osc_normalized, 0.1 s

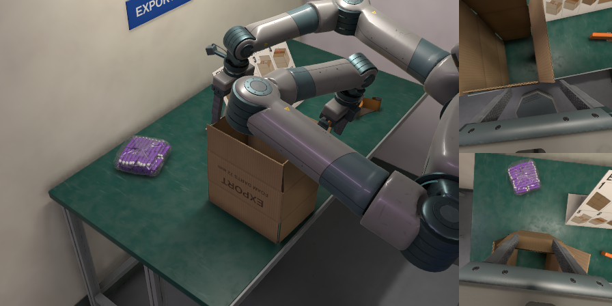R 717 -146 292, 17 -3 -98, -22 -98 0, 90. L 412 -167 293, 23 -5 -97, -22 -98 0, 128. Base. Camera 99 956 1204, 37 -67 -64, -88 -48 0

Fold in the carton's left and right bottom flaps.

[-0.060, 0.018, -0.015, 0.000, 0.000, 0.000, -0.41, 0.065, -0.019, -0.027, -0.012, -0.081, 0.006, -1.00, 0.000, 0.000, 0.000]
